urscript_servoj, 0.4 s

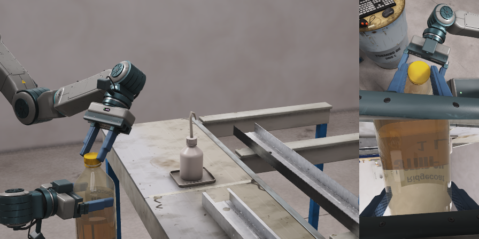R joints 31 -1 70 74 -70 -74, 737 -39 1110, 37 91 -18, -93 37 1, 97. L joints 55 -12 60 40 -106 110, 736 -38 1215, -6 -71 -71, -100 8 0, 38. Torso joints 943. Camera 1484 -1106 1771, -41 84 -34, 90 44 0
servoj([0.5399, -0.0214, 1.2245, 1.2869, -1.2303, -1.2931]) # right
rq_move(29) # right
servoj([0.9642, -0.2158, 1.0396, 0.6900, -1.8473, 1.9127]) # left
rq_move(166) # left
set_torso([0.943])

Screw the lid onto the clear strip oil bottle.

servoj([0.7179, 0.0034, 0.9237, 1.3977, -1.5135, -1.4953]) # right
rq_move(53) # right
servoj([1.1170, -0.2085, 0.7337, 0.7253, -1.9336, 1.6158]) # left
rq_move(189) # left
